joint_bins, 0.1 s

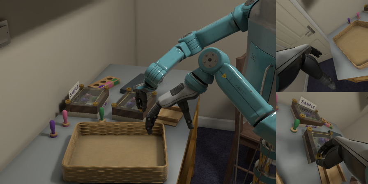R joints 57 29 -75 83 30 -105 127, 500 -261 863, 1 1 -100, 22 -98 -1, 15, tips 13 32 124, 25 64 125, 6 60 124. L joints 45 43 -32 123 37 -98 45, 478 233 1056, 0 0 -100, -100 0 0, 96, tips 15 12 123, 21 -106 124, 4 -106 125. Torso joints 375. Base. Camera 652 1047 1547, -9 -90 -42, -99 10 -1

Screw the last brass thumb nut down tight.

130 114 140 100 134 118 152 0 128 128 128 128 128 128 128 128 128 128 128 128 128 128 128 128 255 128 128 128 128 128 128 128 128 128 128 128 128 128
